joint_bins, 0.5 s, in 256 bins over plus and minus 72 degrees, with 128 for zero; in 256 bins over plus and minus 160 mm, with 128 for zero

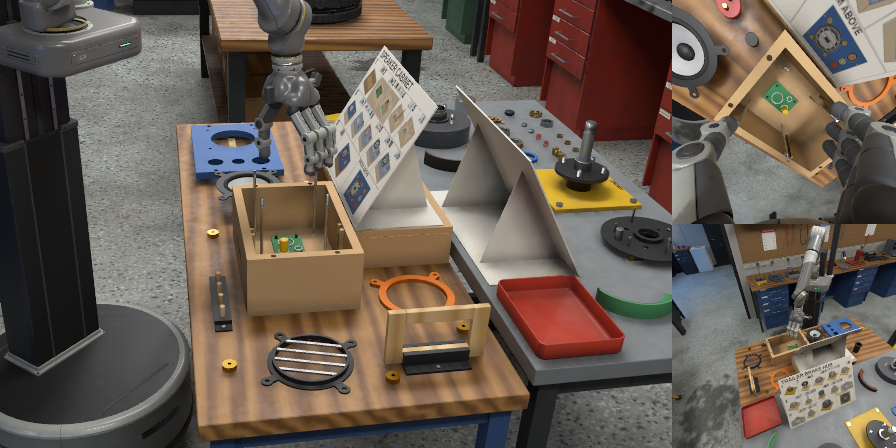R joints -20 41 -17 99 3 41 -8, 650 62 1027, 11 -3 -99, 99 -11 11, 122, tips 0 -76 177, 30 70 178, 0 69 178, -30 71 178. Torso joints 916. Base. Camera 1523 -1221 1694, -45 76 -47, 85 53 5

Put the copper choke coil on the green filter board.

133 123 157 146 116 95 84 151 128 138 128 128 113 128 128 115 128 128 115 128 128 128 128 128
